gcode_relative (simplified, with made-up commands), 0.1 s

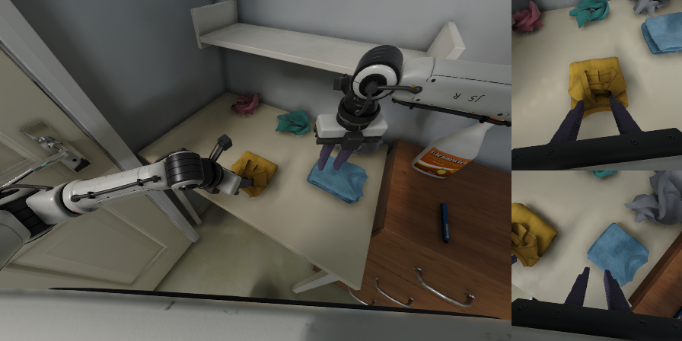R 472 -188 937, 12 -7 -99, 2 -100 7, 32. L 473 75 847, 52 -28 -81, -48 -88 0, 56. Base. Head 3 52. Camera 146 4 1308, 62 3 -78, 5 -100 0

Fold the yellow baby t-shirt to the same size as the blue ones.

T2 G91 G1 X-2.2 Y8.4 Z9.7 A0.2 B0.2 C0.0 S56.0
